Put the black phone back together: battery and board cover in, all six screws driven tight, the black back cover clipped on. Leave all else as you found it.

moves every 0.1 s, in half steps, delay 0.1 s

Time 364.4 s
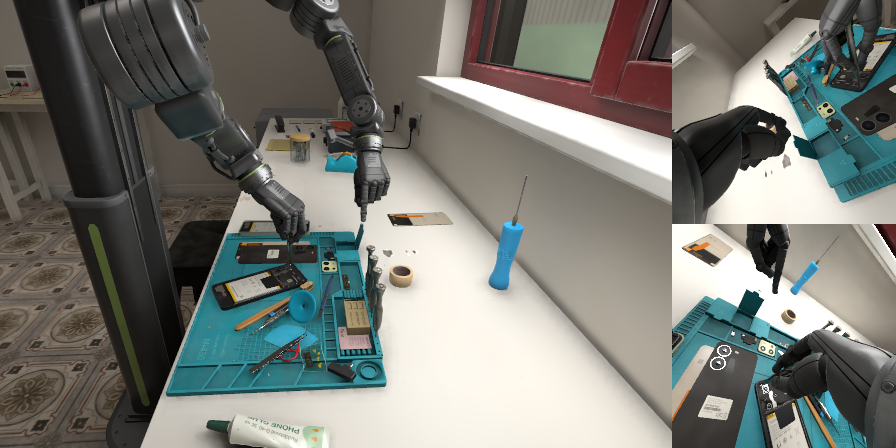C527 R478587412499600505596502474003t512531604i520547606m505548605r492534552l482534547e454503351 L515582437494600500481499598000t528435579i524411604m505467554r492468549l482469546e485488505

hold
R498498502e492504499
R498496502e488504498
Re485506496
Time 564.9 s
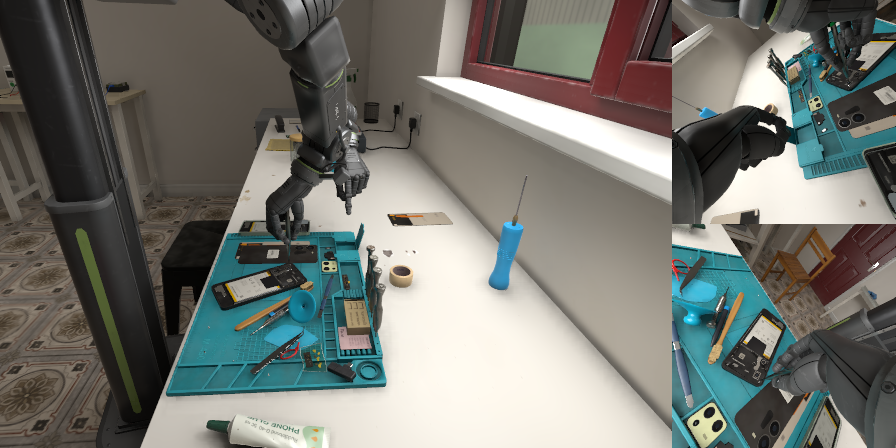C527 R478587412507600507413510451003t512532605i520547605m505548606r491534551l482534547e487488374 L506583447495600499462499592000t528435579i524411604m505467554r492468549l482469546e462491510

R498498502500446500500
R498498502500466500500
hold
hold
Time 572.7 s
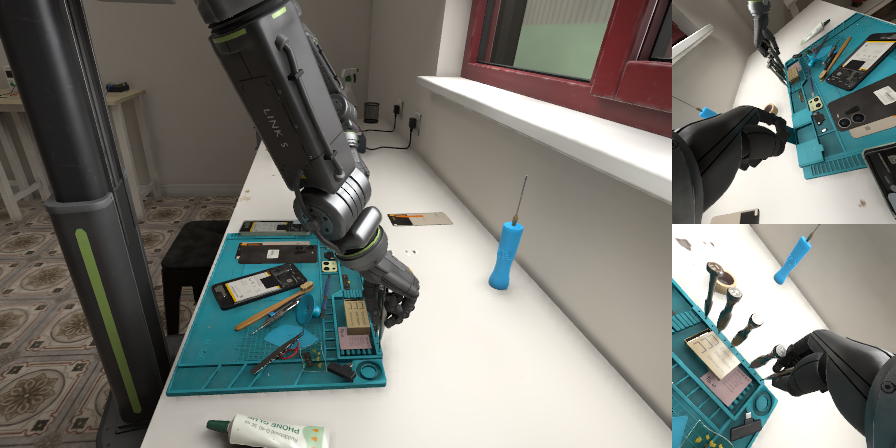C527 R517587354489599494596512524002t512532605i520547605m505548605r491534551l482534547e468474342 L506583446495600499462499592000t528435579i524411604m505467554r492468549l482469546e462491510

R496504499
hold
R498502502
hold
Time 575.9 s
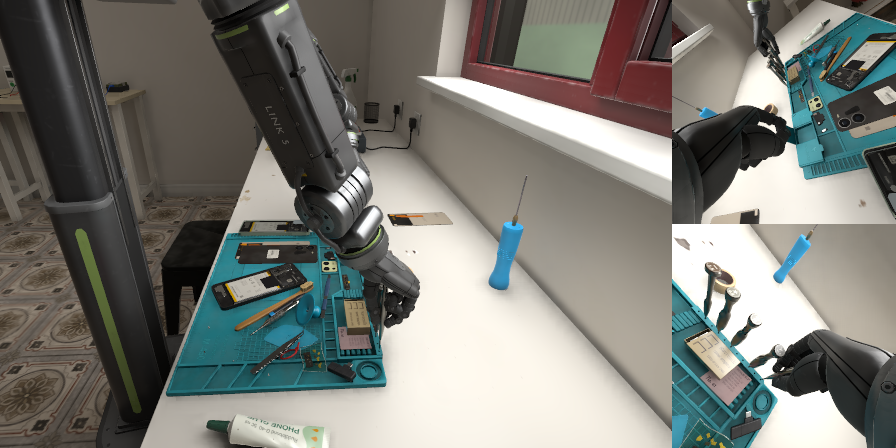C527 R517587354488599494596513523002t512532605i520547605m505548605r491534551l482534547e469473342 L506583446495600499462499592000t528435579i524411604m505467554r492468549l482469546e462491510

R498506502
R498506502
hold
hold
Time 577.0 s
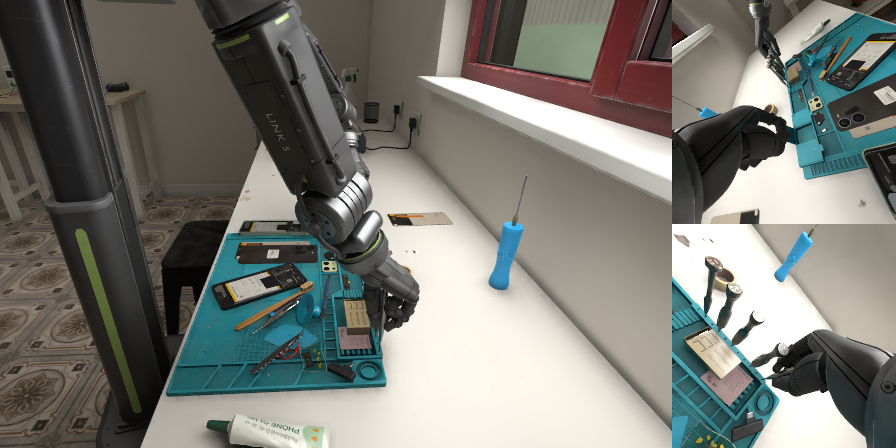C527 R517589354488599494596513523003t512532605i520547605m505548605r491534551l482534547e468476343 L506583447495600499462499592000t528435579i524411604m505467554r492468549l482469546e462491510

R498506502
hold
hold
hold
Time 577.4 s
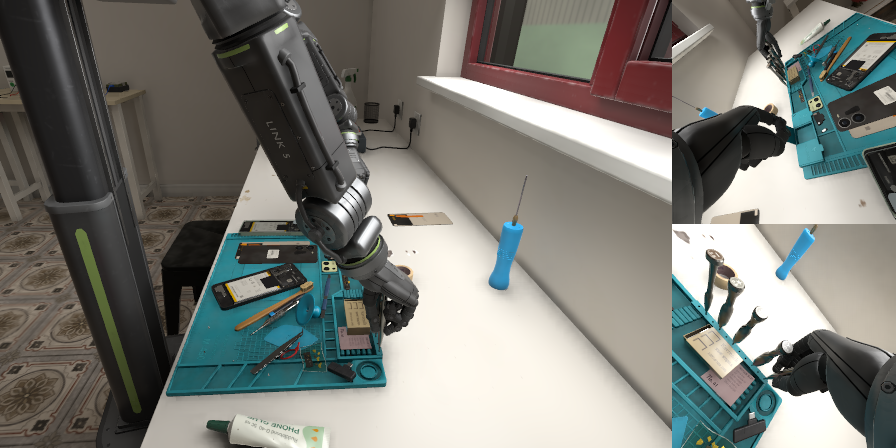C527 R517590354488599494596513523003t511532605i520547605m505548605r491534551l482534547e468477343 L506583446495600499462499592000t528435579i524411604m505467554r492468549l482469546e462491510

hold
hold
Rt500503499i500499500
Rt500501500m500499500
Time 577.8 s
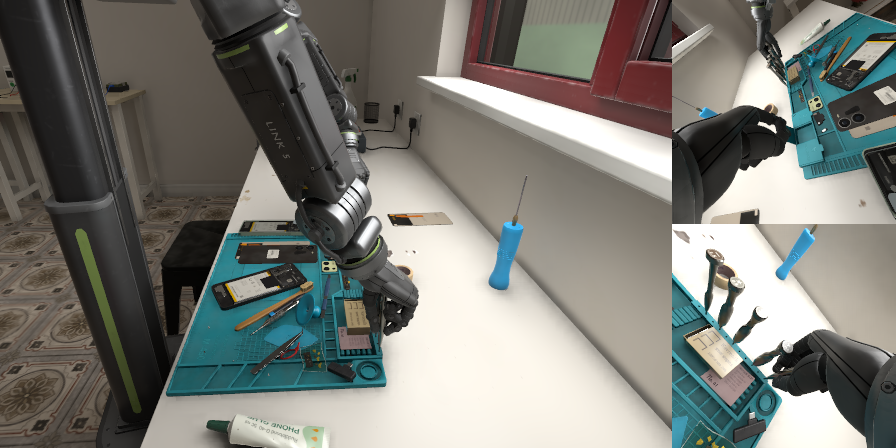C527 R517590354488599494596513523003t511532605i520547605m505548605r491534551l482534547e468477343 L506583446495600499462499592000t528435579i524411604m505467554r492468549l482469546e462491510

Rt500499500i500501500m500501500
Rt500499500m500502500
Rt500498500i500503500m500502500
Rt500497500i500503500m500503500
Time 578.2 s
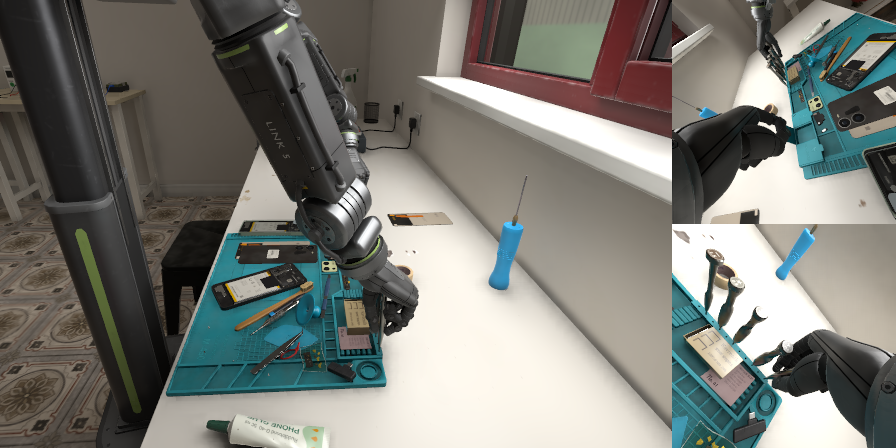C527 R517590354488599494596513523005t512531605i520548605m505549606r491534551l482534547e468477343 L506583446495600499462499592000t528435579i524411604m505467554r492468549l482469546e462491510

Rt500494500i500506500m500505500r500500501
Rt501491500i500508500m500508500r500500502l500500501
Rm500506500r500499502
Rr500499502l500500501
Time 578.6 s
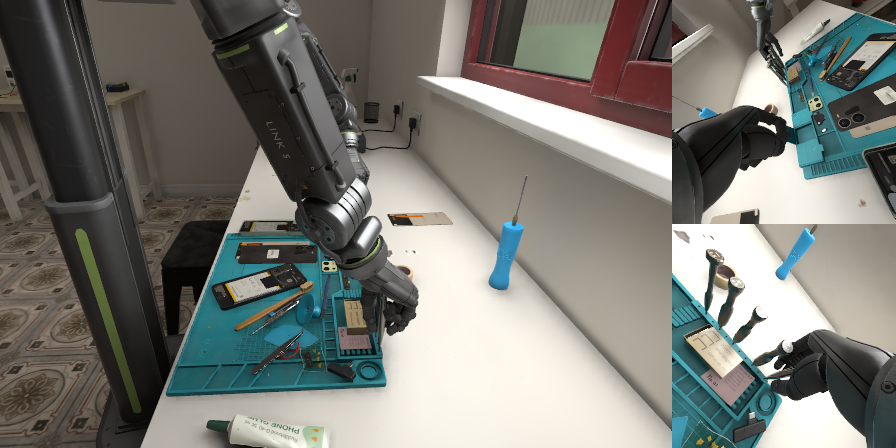C527 R517590354488599494596513523019t512524605i520555605m505556606r492534552l482534547e468477343 L506583447495600499462499592000t528435579i524411604m505467554r492468549l482469546e462491510

Rr500500502l500500501
Rr500500502l500500501
Rl500500501
Rr500500501
Rl501500501
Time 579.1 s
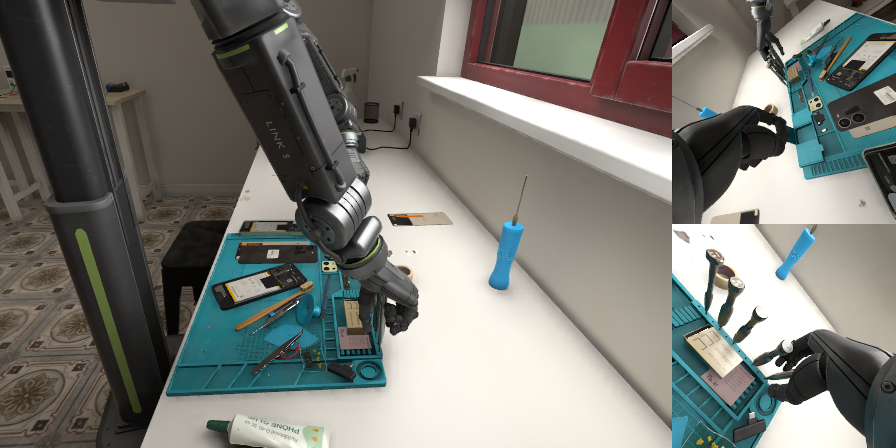C527 R517590354488599494596513523024t512521605i520557605m505558606r492534555l482533549e468477343 L506583446495600499462499592000t528435579i524411604m505467554r492468549l482469546e462491510

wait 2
R498492502
R498488502l500499501
R498482502
R498480502
R498482502
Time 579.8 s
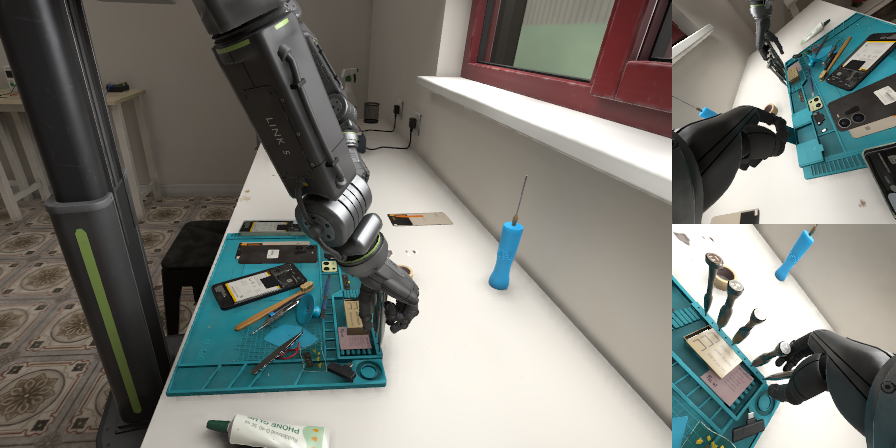C527 R517588354488599494596513523024t512521605i520557605m505558606r492534555l482533550e469475342 L506583446495600499462499592000t528435579i524411604m505467554r492468549l482469546e462491510

hold
hold
hold
hold
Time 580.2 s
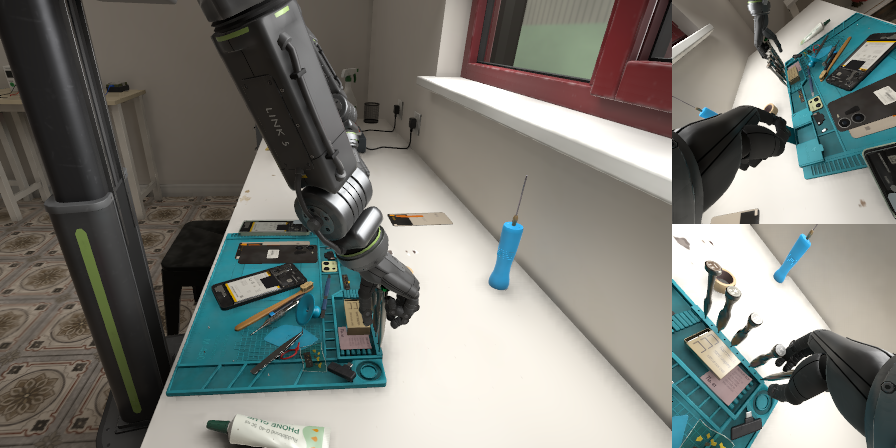C527 R517587354488599494596513523024t512521605i520557605m505558606r492534555l482532550e469473342 L506583446495600499462499592000t528435579i524411604m505467554r492468549l482469546e462491510

R497498504503500496500
R496498501507500491500
R493498503510500487500
R494496497511500483500
R494494499513500482500e442532483
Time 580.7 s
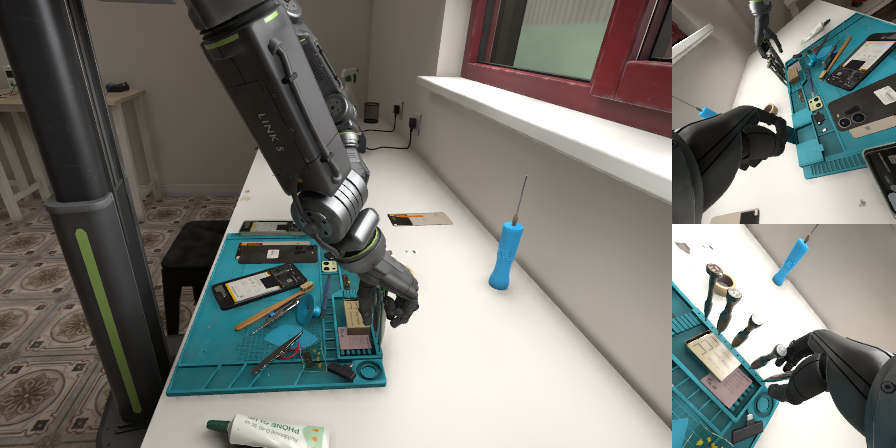C527 R517587355492600498597508523024t512521605i520557605m505558606r492534555l482532550e463476339 L506583447495600499462499592000t528435579i524411604m505467554r492468549l482469546e462491510

R495496493511500481500
R495496493511502481500e453528491
R495498495508500485500
R494498499506500489500
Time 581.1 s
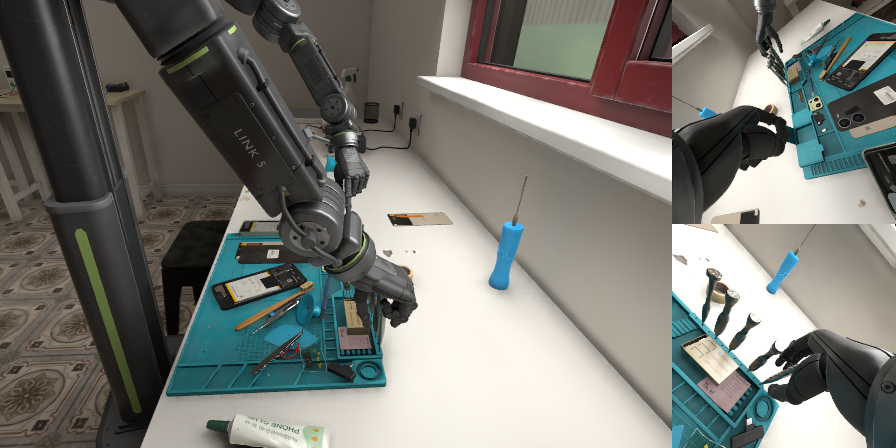C527 R516587353502600504597497523024t512521605i520557605m505558606r492534555l482532550e455481337 L505583446495600499462499592000t528435579i524411604m505467554r492468549l482469546e462491510

hold
hold
hold
hold
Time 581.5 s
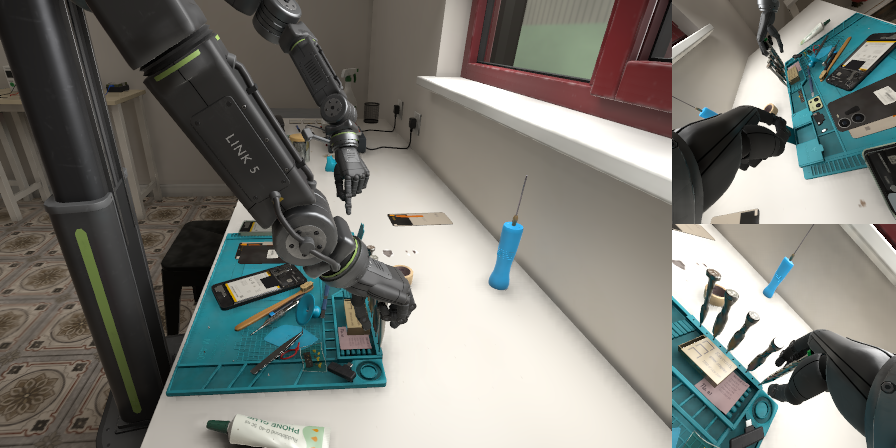C527 R516587353506600506597493523024t512521605i520557605m505558606r492534555l482532550e454481337 L505583447495600499462499592000t528435579i524411604m505467554r492468549l482469546e462491510

hold
hold
R497496504
R497496506
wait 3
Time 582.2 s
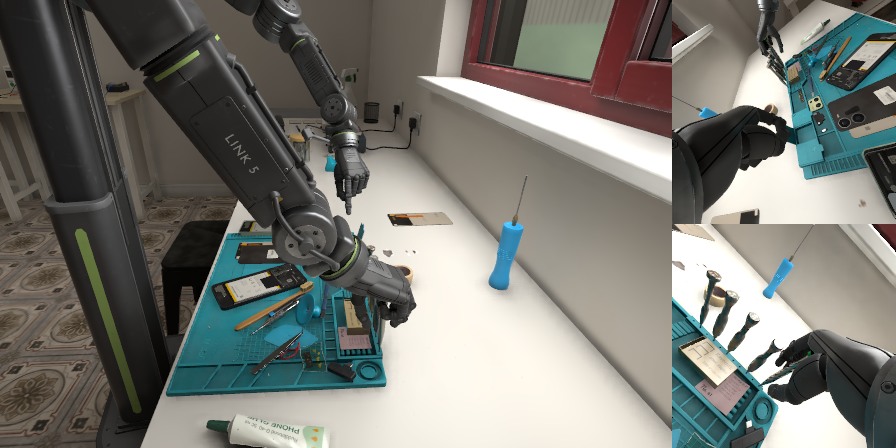C527 R516587354506600506597493523024t512521605i520557605m505558606r492534555l482532550e454481337 L506583446495600499462499592000t528435579i524411604m505467554r492468549l482469546e462491510

hold
Rt500507500i500494500m500494500
hold
Rt500507500i500494500m500494500
Rt500506500i500494500m500494500
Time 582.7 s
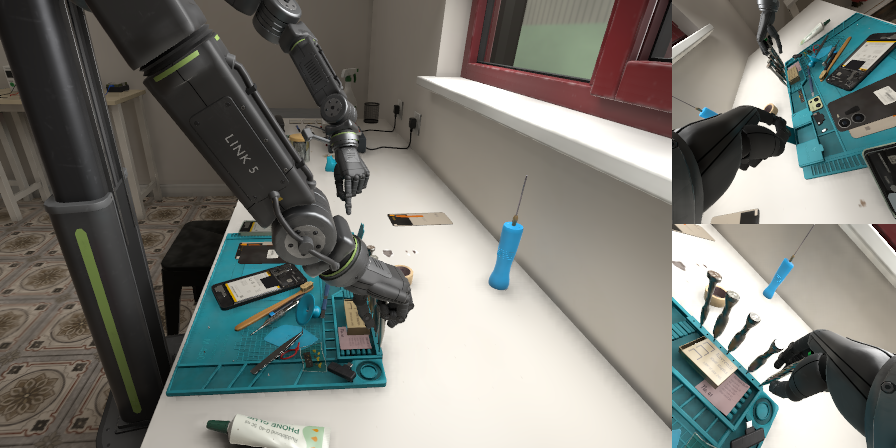C527 R516587354506600506597493523012t512527605i520552606m505552606r492534555l482532550e454481337 L505583446495600499462499592000t528435579i524411604m505467554r492468549l482469546e462491510

Rt500506500i500494500m500494500
Rt500506500i500494500m500494500
Rt500507499i499493499m500494499
Rt500505498i499498499m500498498
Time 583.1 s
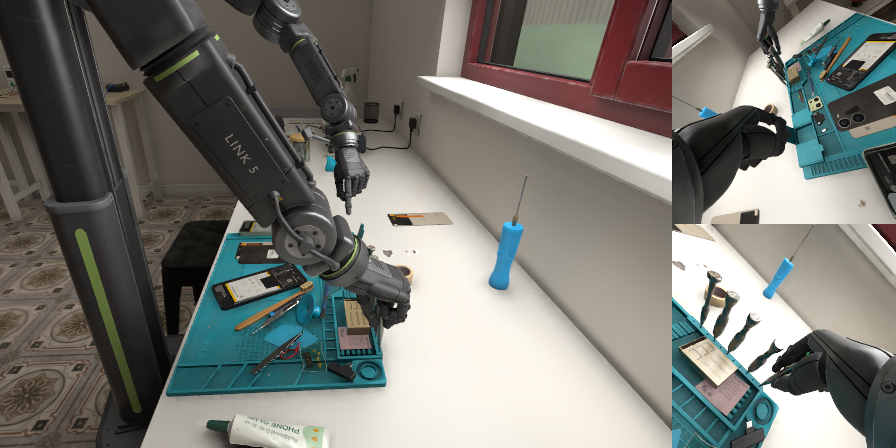C527 R516587354506600506597493523002t512531606i521546606m505547606r492534555l482532550e454481337 L505583447495600499462499592000t528435579i524411604m505467554r492468549l482469546e462491510

Rm500498498r500500498l500501498
hold
Rr500500498
Rr500501498l500500498
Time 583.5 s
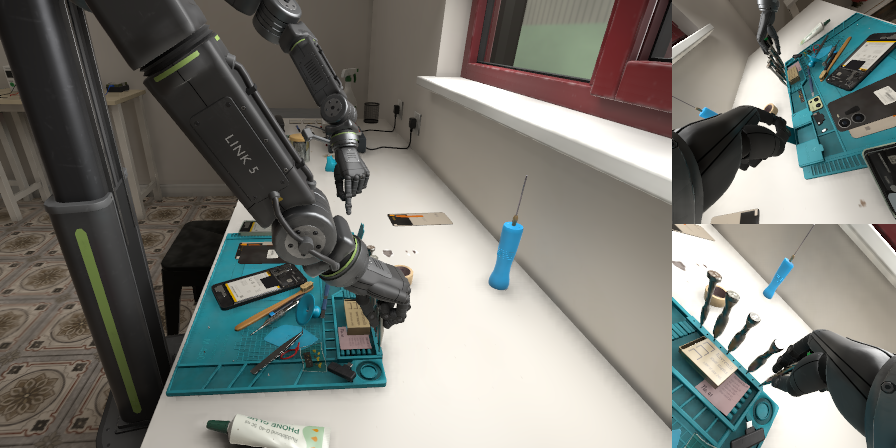C527 R516587354506600506597493523002t512532605i520547605m505547606r492534553l482533548e454481337 L505583446495600499462499592000t528435579i524411604m505467554r492468549l482469546e462491510

hold
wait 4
R498498502
R498500502
R497504504
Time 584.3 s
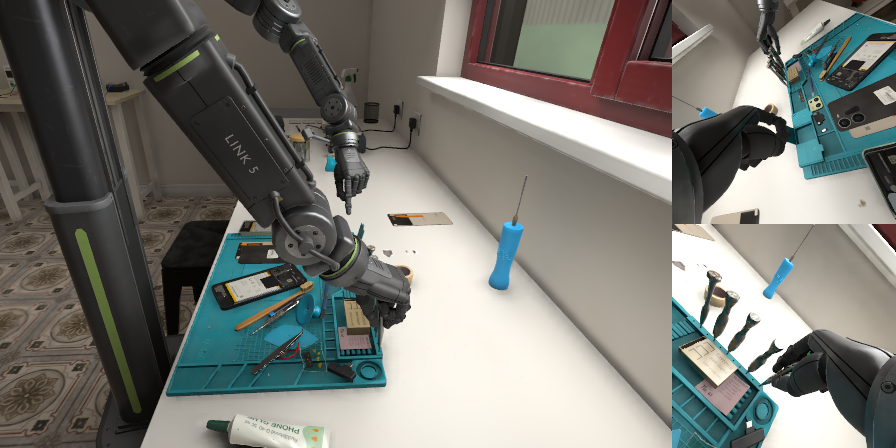C527 R516587354506600506597493523002t512532605i520547605m505547606r492535552l482533547e454481337 L505583447495600499462499592000t528435579i524411604m505467554r492468549l482469546e462491510

R497506504
R495506503
R496506501
R498506502
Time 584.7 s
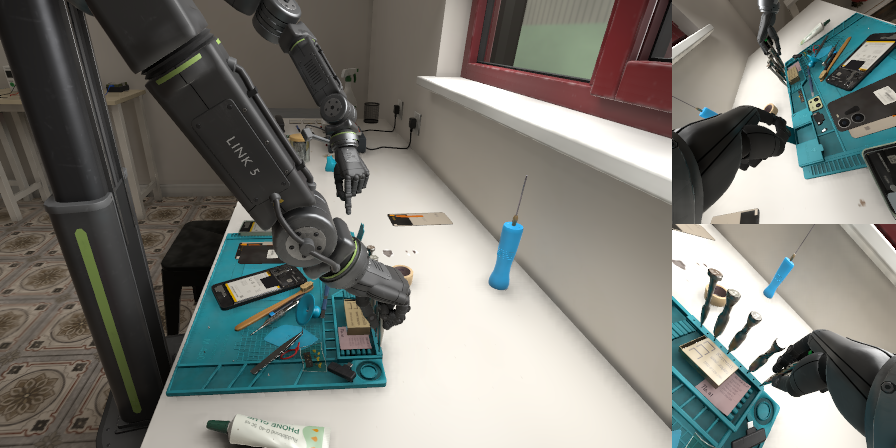C527 R516588354506600506597493523002t512532604i520547605m505547605r492535552l482533547e454482338 L505583447495600499462499592000t528435579i524411604m505467554r492468549l482469546e462491510

R498506502
hold
hold
hold
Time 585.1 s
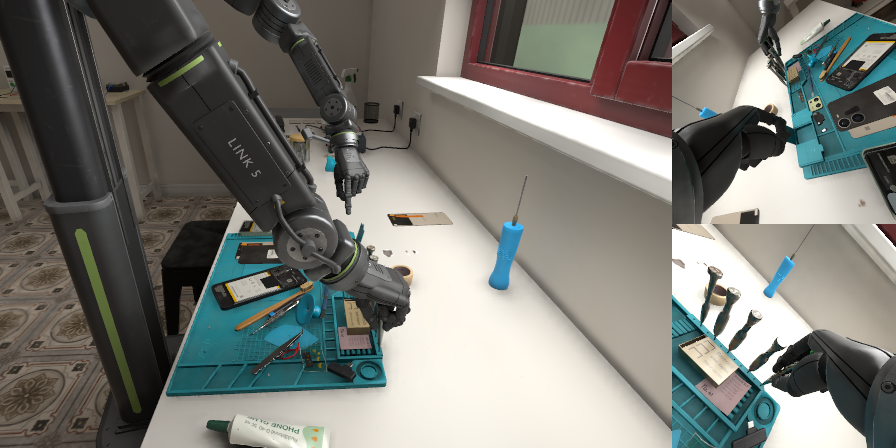C527 R516588354506600506597493523002t512532605i520547605m505547605r492535552l482533547e455483338 L505583447495600499462499592000t528435579i524411604m505467554r492468549l482469546e462491510

hold
hold
R497500504
R497496504
R496490501
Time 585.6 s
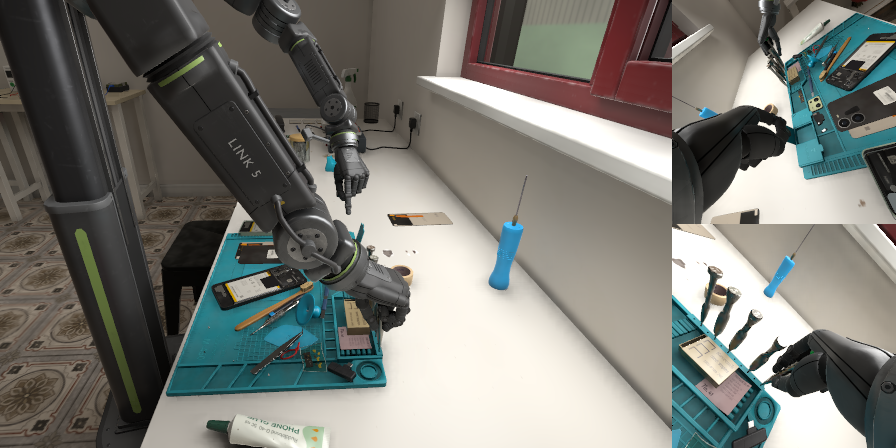C527 R516588354506600506597493523002t512531605i520546605m505547605r492535552l482533547e454483338 L505583447495600499462499592000t528435579i524411604m505467554r492468549l482469546e462491510

R496486501
R498480502
R498476502
R495474503
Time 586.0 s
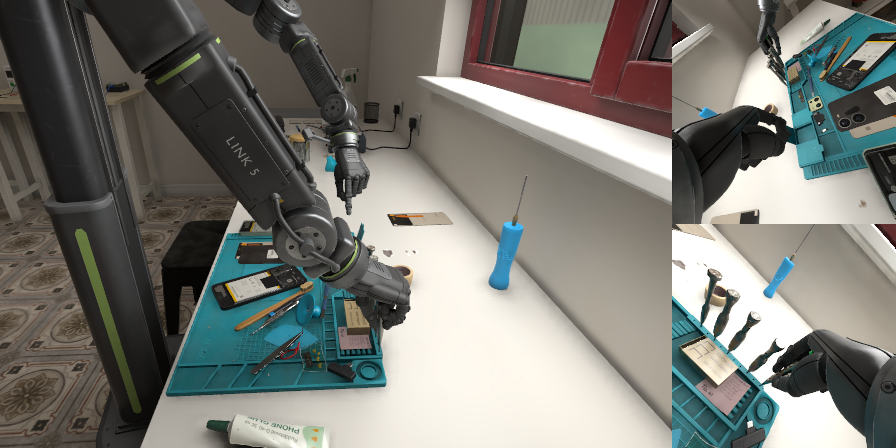C527 R516587353506600506597493523003t512531605i520547605m505547605r492535552l482533547e454481337 L506583446495600499462499592000t528435579i524411604m505467554r492468549l482469546e462491510

R495476503
R496478501
R498482502
hold
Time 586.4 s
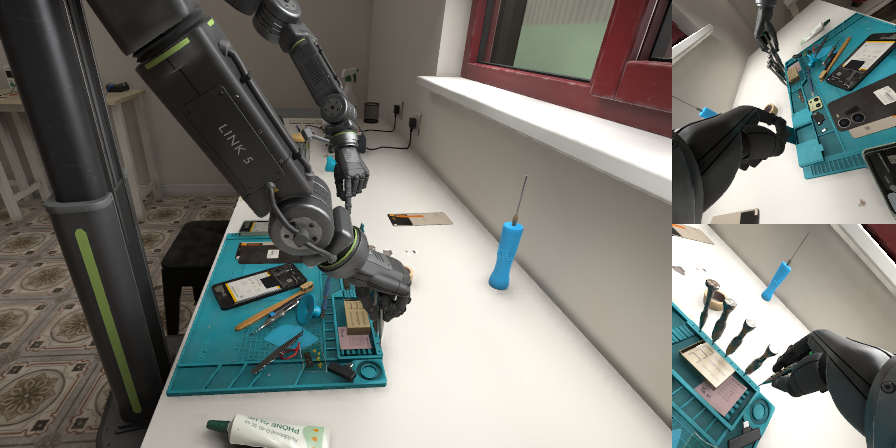C527 R516583353506600506597493523003t512531605i520547605m505547605r492535552l482533547e454478335 L505583447495600499462499592000t528435579i524411604m505467554r492468549l482469546e462491510

R497492504
hold
hold
hold
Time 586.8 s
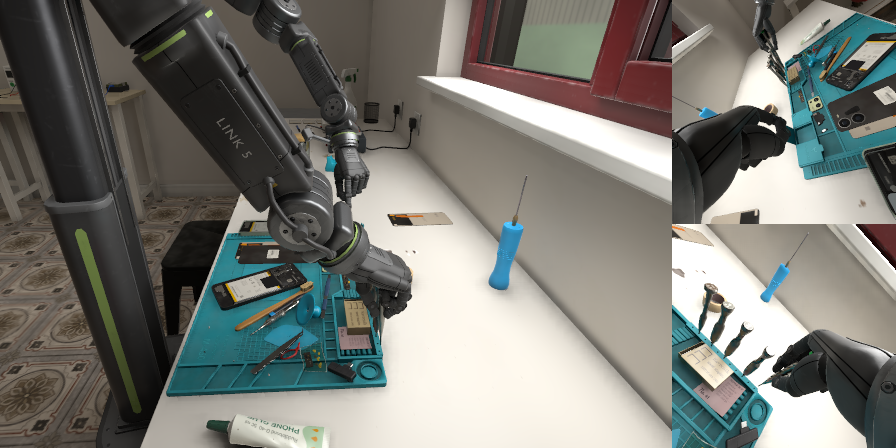C527 R516582353506600506597493523003t512531605i520547605m505547605r492535552l482533547e454477335 L505583446495600499462499592000t528435579i524411604m505467554r492468549l482469546e462491510

hold
hold
R494490501500490500500
R490482500500478500500
R484470498498460502500
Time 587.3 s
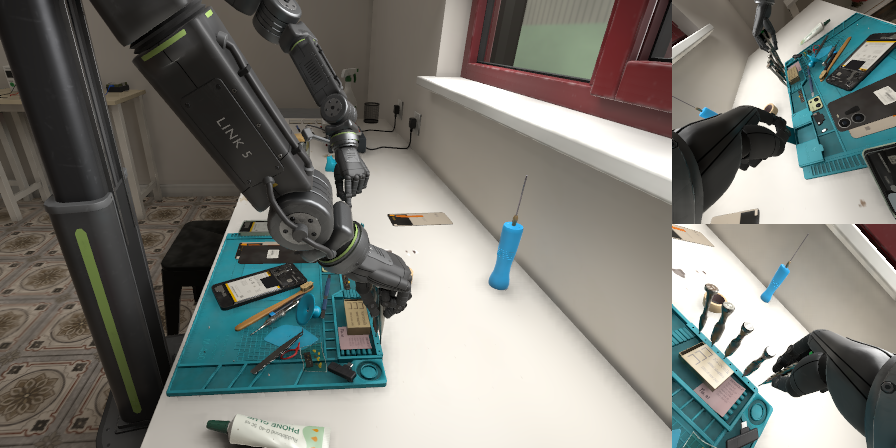C527 R516582353506600506596493526003t512531605i520547605m505547605r492535552l482533547e453476335 L506583447495600499462499592000t528435579i524411604m505467554r492468549l482469546e462491510

R476460498495444503500
R467456503495428505500
R460456512495418505500
R454468525497410506500
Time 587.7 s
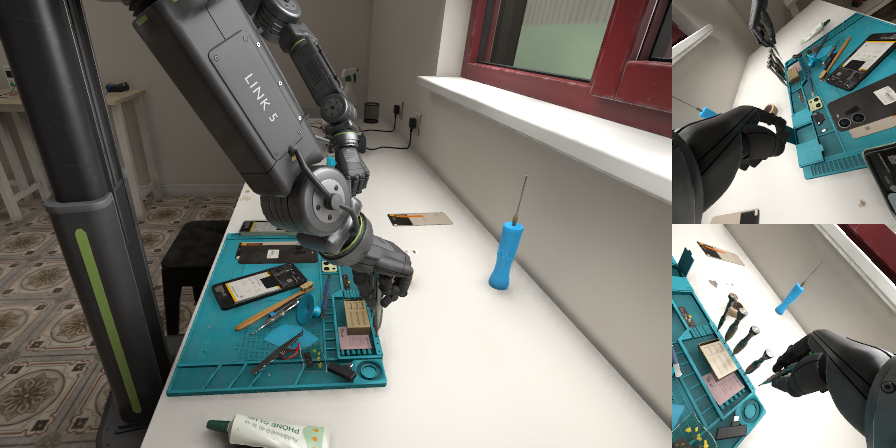C527 R513576353504600505584494554003t512532605i520547605m505547605r492535552l482533547e458468334 L506583446495600499462499592000t528435579i524411604m505467554r492468549l482469546e462491510

R453480541497406506500
R453490553499406504500
R458494562500404502500
R459496564500404502500
